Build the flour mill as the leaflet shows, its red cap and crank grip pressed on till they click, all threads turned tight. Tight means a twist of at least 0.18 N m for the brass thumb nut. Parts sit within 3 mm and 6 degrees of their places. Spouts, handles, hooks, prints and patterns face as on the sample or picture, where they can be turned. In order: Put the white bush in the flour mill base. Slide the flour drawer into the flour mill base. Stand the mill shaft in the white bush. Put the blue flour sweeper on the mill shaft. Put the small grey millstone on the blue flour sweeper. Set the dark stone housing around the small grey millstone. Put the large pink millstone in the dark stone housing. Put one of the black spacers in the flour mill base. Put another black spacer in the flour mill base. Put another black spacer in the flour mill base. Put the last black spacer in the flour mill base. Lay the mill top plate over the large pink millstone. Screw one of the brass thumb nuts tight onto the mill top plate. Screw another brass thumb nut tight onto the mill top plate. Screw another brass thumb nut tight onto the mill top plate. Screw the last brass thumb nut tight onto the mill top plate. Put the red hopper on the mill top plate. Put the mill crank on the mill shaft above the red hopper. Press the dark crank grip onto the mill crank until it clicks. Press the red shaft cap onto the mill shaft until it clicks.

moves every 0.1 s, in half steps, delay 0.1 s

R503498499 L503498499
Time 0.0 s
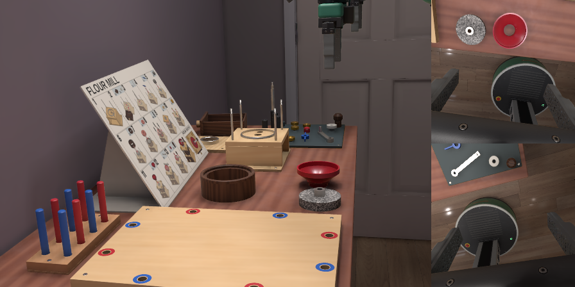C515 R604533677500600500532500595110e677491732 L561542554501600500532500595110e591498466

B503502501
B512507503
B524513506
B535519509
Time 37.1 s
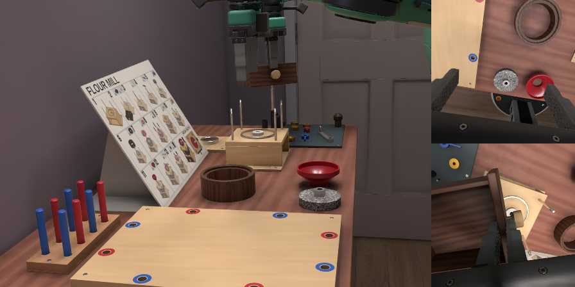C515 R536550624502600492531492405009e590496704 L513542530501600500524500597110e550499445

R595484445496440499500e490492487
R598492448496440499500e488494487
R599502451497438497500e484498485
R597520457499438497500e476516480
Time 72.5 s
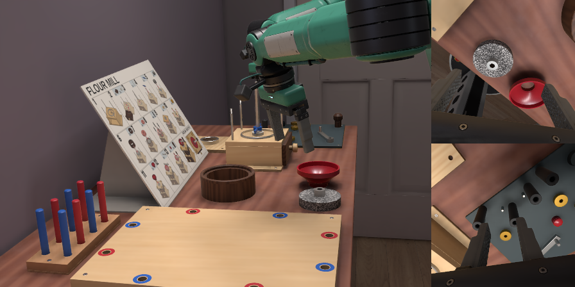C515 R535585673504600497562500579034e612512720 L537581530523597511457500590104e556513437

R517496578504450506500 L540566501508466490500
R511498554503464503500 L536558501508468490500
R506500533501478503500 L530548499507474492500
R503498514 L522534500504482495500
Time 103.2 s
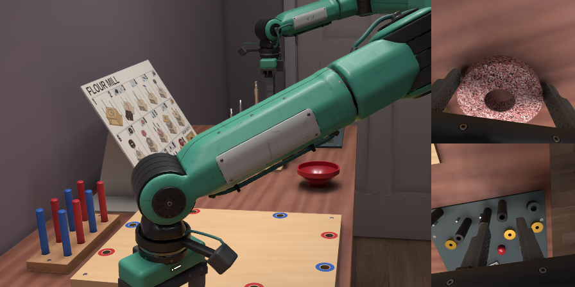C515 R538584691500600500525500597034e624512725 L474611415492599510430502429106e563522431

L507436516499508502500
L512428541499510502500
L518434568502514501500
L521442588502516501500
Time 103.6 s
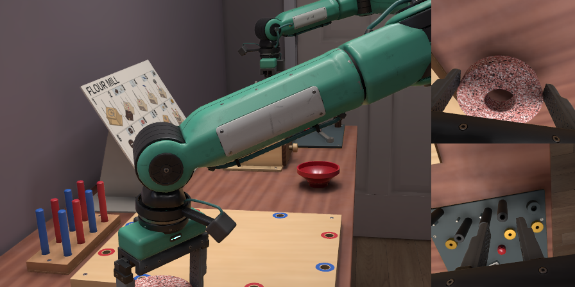C515 R538584691500600500525500597034e624512725 L475600419492599509427501432106e568517427

Re495502496 L524450598502516501500e520478487
L525454600502514501500e514482493
L527456601503514499500e510486495
L526458603500514500500e503490499
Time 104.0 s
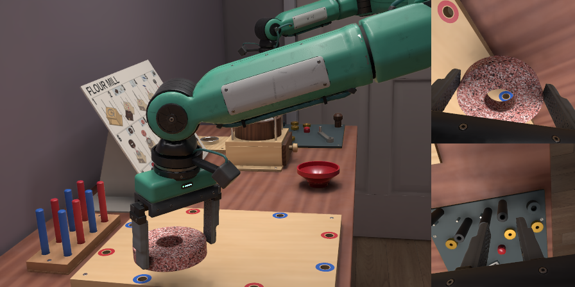C515 R538584691500600500525500597034e624512725 L479590438493599510419500441106e574512423

L525460605500512500500
L526462603502512501500
L526464603502512501500
L526466603503512499500
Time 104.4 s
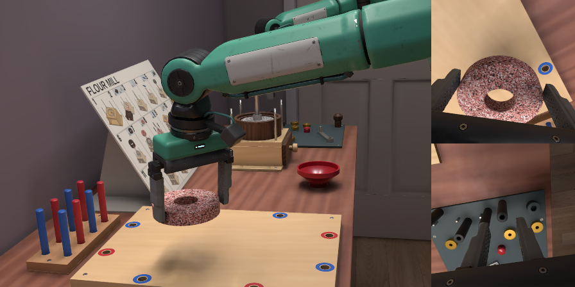C515 R538584691500600500525500597034e624512725 L485583459494599511414500449106e575511422

L525464605503514499500
L525466605502514501500e474484518
L527468605500512500500e468484522
L528468603500512500500e461484528
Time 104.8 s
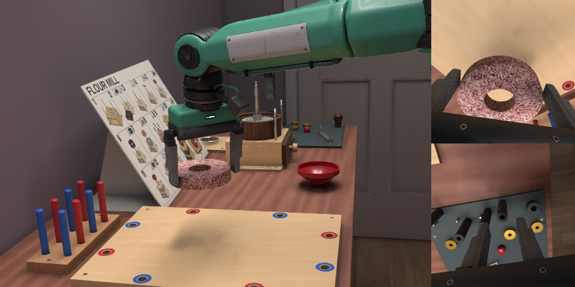C515 R538584691500600500525500597034e624512725 L490576481496599512410501457106e571509425

L526468603502512501500e460486530
L526468603502512501500e460484531
L528470603502512501500e455482538
L527470605502512501500e449478547
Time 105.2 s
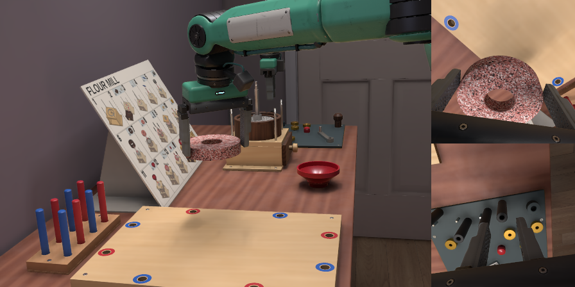C515 R538584691500600500525500597034e624512725 L495571502497599512406501465106e564505430

L525470605502512501500
L526470603502512501500
L529472602500512500500
L529474602500512500500
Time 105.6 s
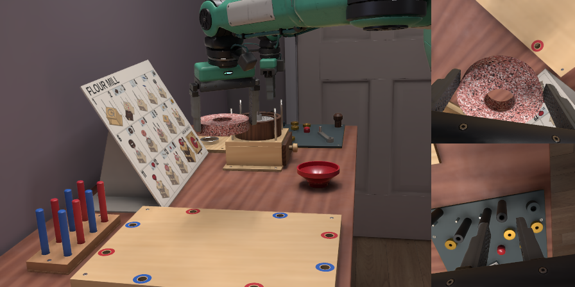C515 R538584691500600500525500597034e624512725 L501565525497599512404501474106e554501440

L526472603502512501500e449480570
L526474603503512499500e452476573
L526474603503512499500e455476577
L526474603502512501500
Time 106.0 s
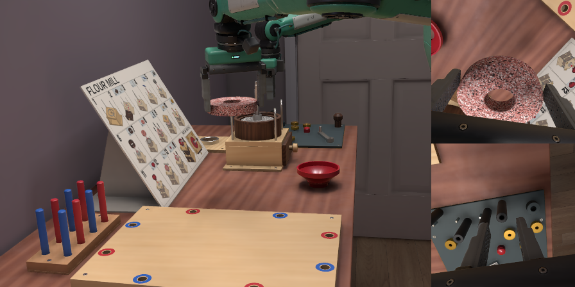C515 R538584691500600500525500597034e624512725 L506561547499599512402501482106e543497454

L528474603502514501500
L528474603502514501500
L527476601502514501500
L526478603502514501500e471484596
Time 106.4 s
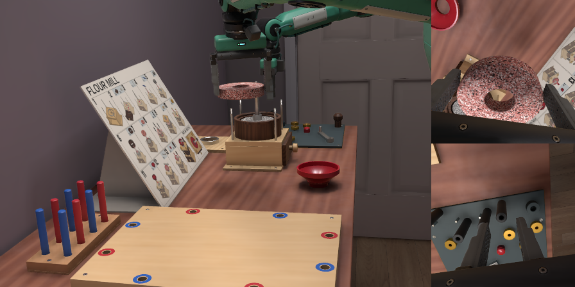C515 R539584692500600500525500597034e624512725 L512556569500599512400501492106e535493471

L527480601500514500500
L529480602500514500500
L527480601502514501500
L526484596502516501500
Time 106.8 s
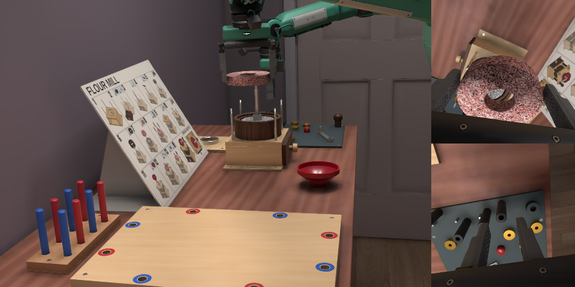C515 R539584692500600500525500597034e624512725 L517553591502599512400502502106e530490492

L523490584502516501500
L518504559502514501500
L512522535502512501500
L506552513e495526519
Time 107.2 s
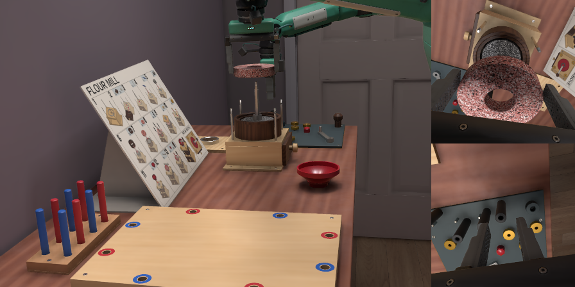C515 R539585692500600500525500597034e624512725 L522552609503599511401501514106e528490509

L502576501e493538508
L501584496e491548505
L501574496e493544506
L503552497e496530505
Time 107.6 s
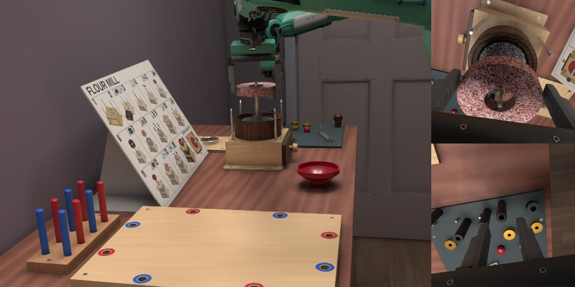C515 R539584692500600500525500597034e624512725 L522567611503599512401501516106e527498512

L503530497e498516506
hold
L501500496
hold
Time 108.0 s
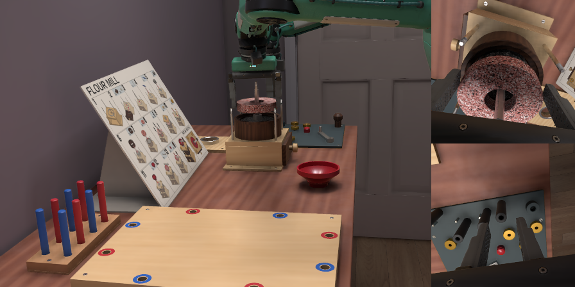C515 R539584692500600500525500597034e624512725 L522575611503599512401501516106e526501513

hold
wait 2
L501494496
L502494494
hold
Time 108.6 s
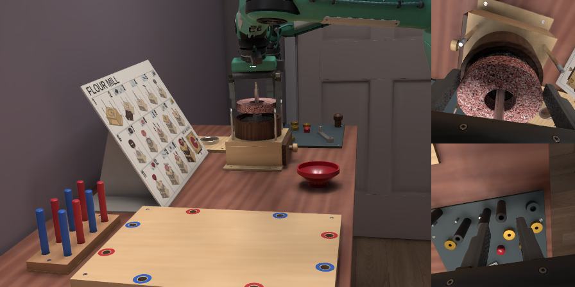C515 R539584692500600500525500597034e624512725 L522575611503599512401501516106e526501513

hold
hold
L501506496
L501518496
L501522496
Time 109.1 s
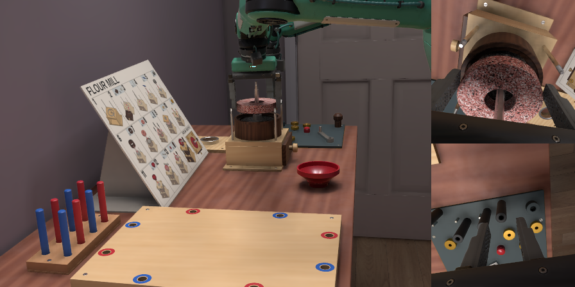C515 R539584692500600500525500597034e624512725 L522576611503599512401501516106e526502512

L501518496
L501514496
L503510499
L503504499
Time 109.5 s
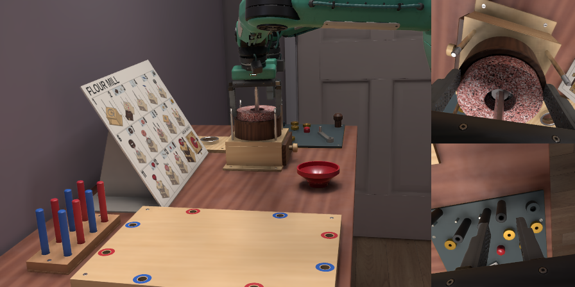C515 R539584692500600500525500597034e624512725 L522581610503599512401501516106e526504513

hold
hold
hold
L501498496500500500510
hold
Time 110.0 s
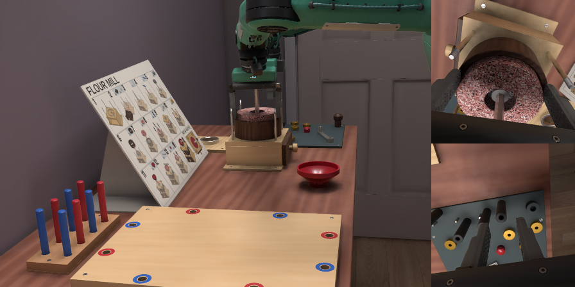C515 R539584692500600500525500597034e624512725 L522582611503599512401501516106e526505513

hold
hold
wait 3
R500498489500496500500 L503488499
R497498480500492500500 L503476499500502500500
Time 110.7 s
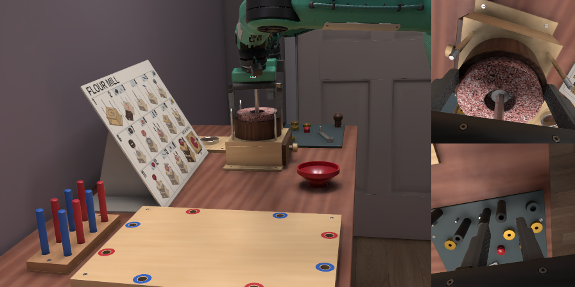C515 R539584692500600500525500597034e624512725 L522582610503599512401501516110e526505513

R493500463500484500500 L501458496500506500500
R488502448500474500500 L504446491500512500500
R484504431502466501500e452498481 L506450479499522502500e501488498
R481506424502464501500e445498476 L510464465497532501500e502484473
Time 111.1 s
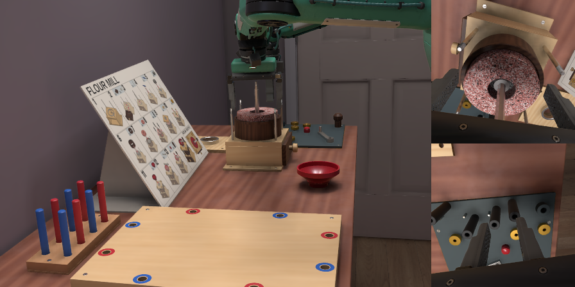C515 R537585685500600500513500599034e620512724 L523574610504599512402501521110e526502511

R480506419500462500500e440504472 L511480455498536499500
R481504422500462500500e443502471 L512490449497536501500
R485504429500464500500 L514500443497536501500
R487504439500470500500 L515506439497536501500
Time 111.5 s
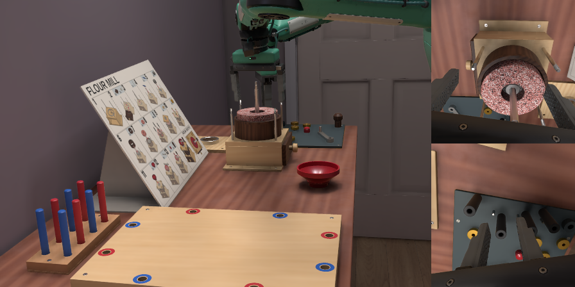C515 R532587669500600501486499599034e609512719 L524569602506599509410501544110e527499504

R492502456498480499500 L517512436497538501500
R494500472499488502500 L518514434497536501500
R499498487499494502500 L518516434497536501500
L516518431499536502500
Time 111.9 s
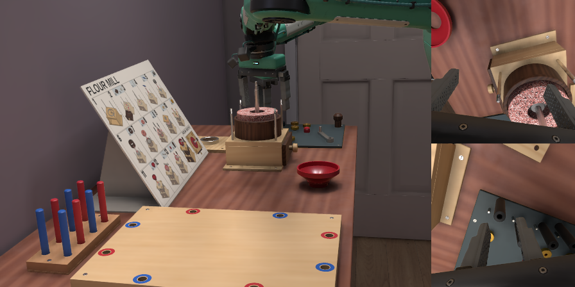C515 R530588659500600501470499595034e602513715 L527572589507600506425501567110e527500493

L516520431499536504500
L516522431497536503500
L516522431497536501500e515508446
L517520429497536501500e518508445
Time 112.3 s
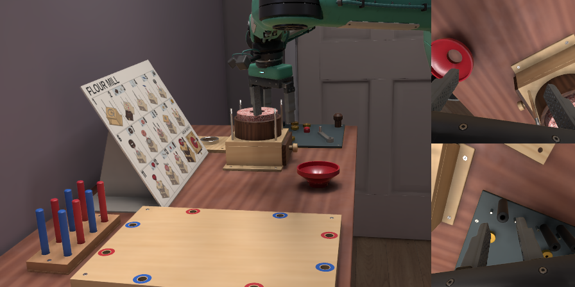C515 R530588659499600500469500595034e602513715 L530576574506600503446500584110e530503481

L517520429499536504500e521506442
L517520429499536504500
L516518431499536502500
L516518431499536502500
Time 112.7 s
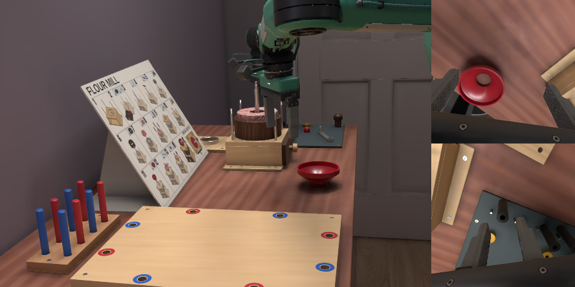C515 R530588659500600500469500595034e602513715 L534581560504600501470500596110e535504468

L516516431499536502500
L516512431499536504500
L515508435499536504500
L514506437499534502500e538500448
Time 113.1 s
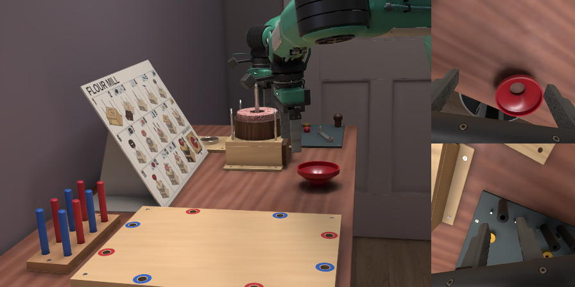C515 R530588659500600500469500595034e602513715 L537584545503600500497500600110e542506454

L513502445499530502500
L511498455499526502500
L510496470499520502500
L505496483500512500500
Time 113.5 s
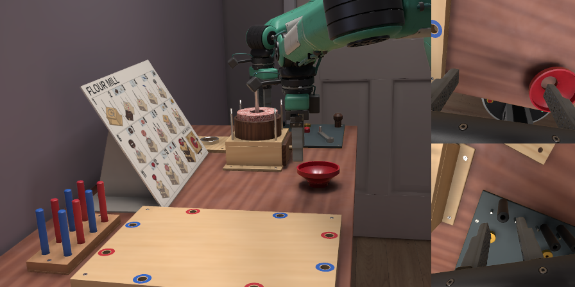C515 R530588659500600500469500595034e602513715 L539585533501600500520500598110e550507444

L503498493
hold
hold
hold
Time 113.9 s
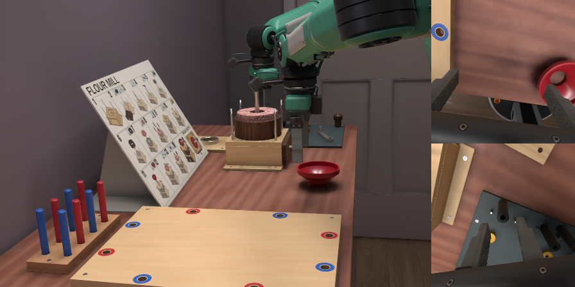C515 R530588659500600500469500595034e602513715 L539585531501600500525500597110e552507441

hold
hold
L501498503
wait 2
L503500499
hold
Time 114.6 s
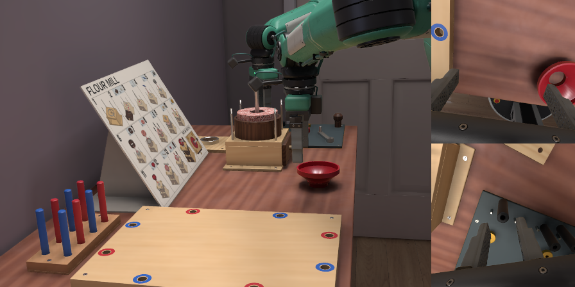C515 R530588659500600500469500595034e602513715 L539585531501600500525500597110e552507442

R502500501
R502510501
R502522501 L502498501
R501538498
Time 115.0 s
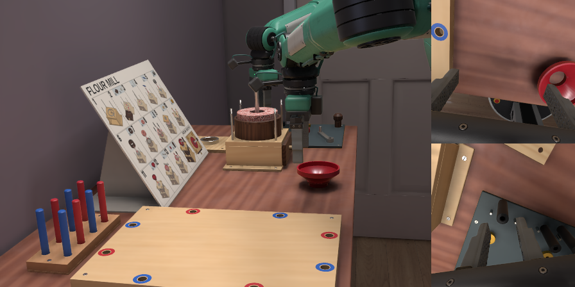C515 R530589659500600500469500595034e602513715 L540585531501600500525500597110e552507442

R501550498
R502546501
R502530501
R502514501
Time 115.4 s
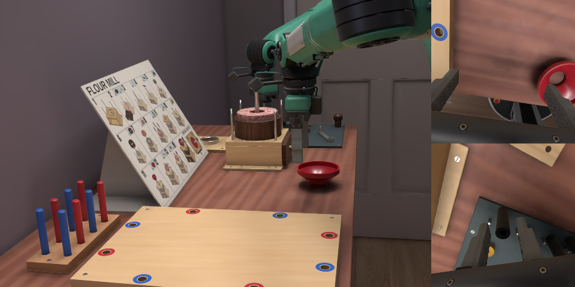C515 R530599659500600500469500595034e601518714 L539585531501600500525500597110e552507442

hold
hold
hold
R503498499500500500466
hold
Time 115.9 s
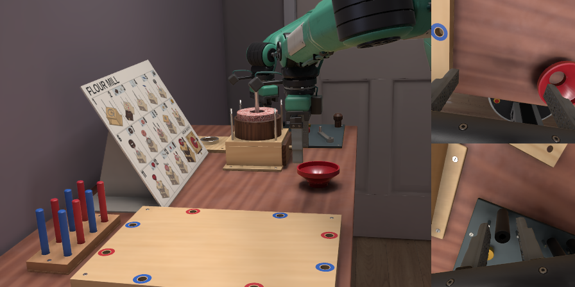C515 R530600659500600500469499595033e601519714 L539585531501600500525500597110e552507442

hold
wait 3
R502488501
R502474501
R502450501
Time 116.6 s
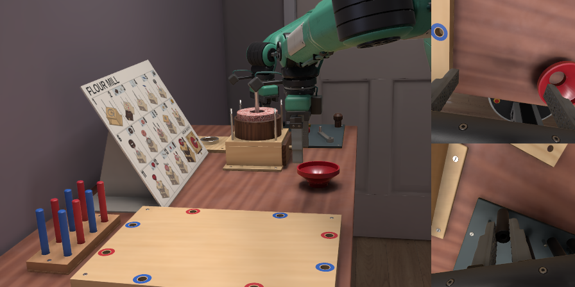C515 R530599659500600500469500595016e601518714 L539585531501600500525500597110e552507442

R501428498e501466503
R501408498e502456501
R498398493
R491398479
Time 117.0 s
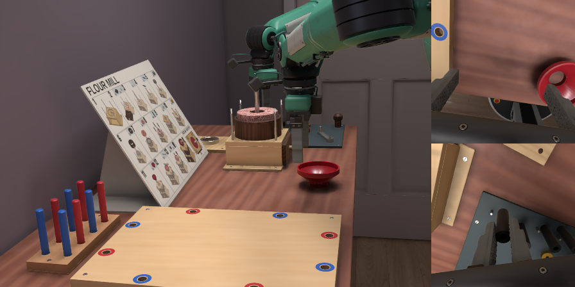C515 R530585659499600500469499595016e602512715 L539585531501600500525500597110e552507442

R484404459
R474420440
R465434426
R460450415e433470441
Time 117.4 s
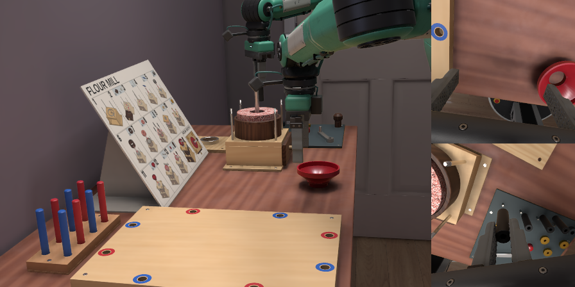C515 R526566651500600500469500595016e597504711 L540585531501600500525500597110e552507442

R461460409
R458472404
R458480406
R456488405
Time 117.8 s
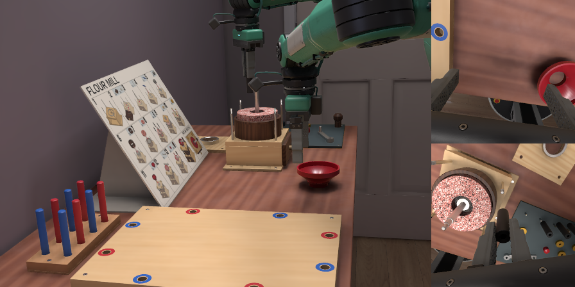C515 R517557632500600501469499595016e583499698 L539585531501600500525500597110e551507442

R457492408
R463500414
R470506430e460500433
R480508453
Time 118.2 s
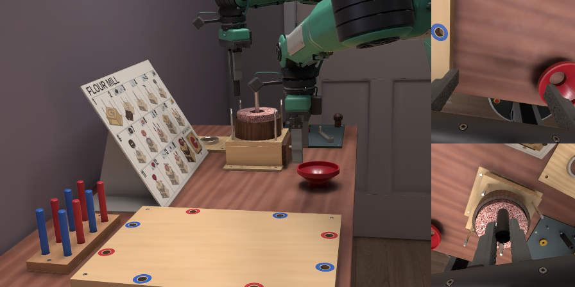C515 R508556612500600501469499595016e571498681 L539585531501600500525500597110e551507442

R491508475
R497506490
hold
hold
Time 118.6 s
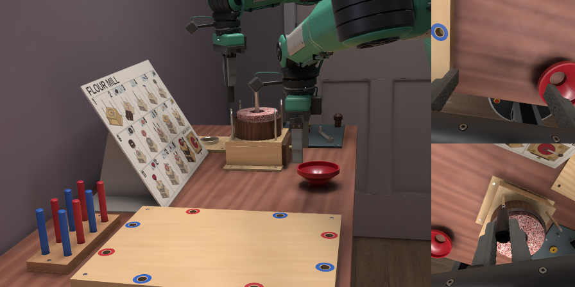C515 R504558605500600500469499595016e567499674 L539585531501600500525500597110e551507442

hold
R503506503
R503514503
R503520503
R504518501
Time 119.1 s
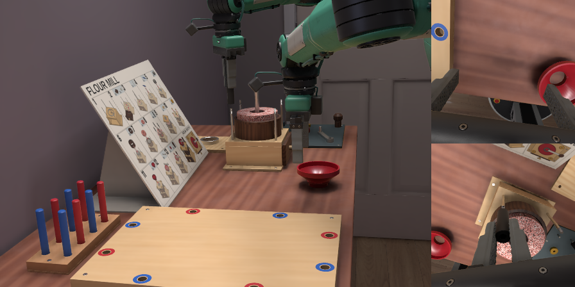C515 R504559605500600500469500595016e567499674 L539585531501600500525500597110e552507442

R504516501
R501510503
R501506503
hold
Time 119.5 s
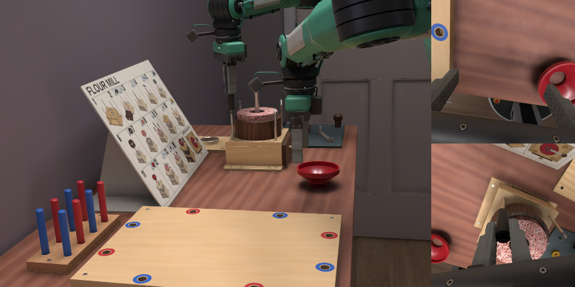C515 R504563605500600500469499595016e567501674 L539585531501600500525500597110e552507442

R504498501
hold
hold
hold
R502510501
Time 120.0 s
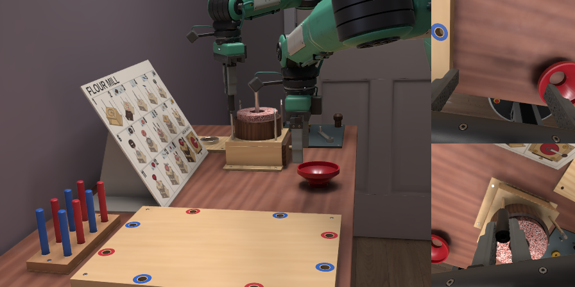C515 R504563605500600500469500595016e567502674 L539585531501600500525500597110e552507442

R504524501
R504546501
R504562501
R502570501
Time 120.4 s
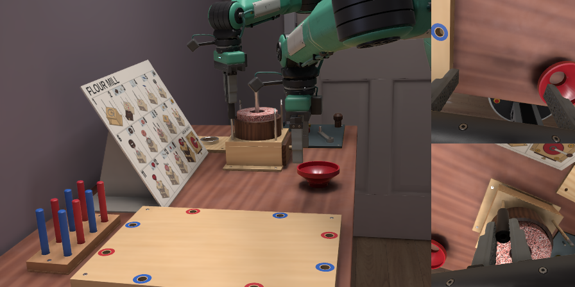C515 R504570605500600500469499595016e566504674 L539585531501600500525500597110e552507442

R504566501
R504546501
R504526501
R504510501
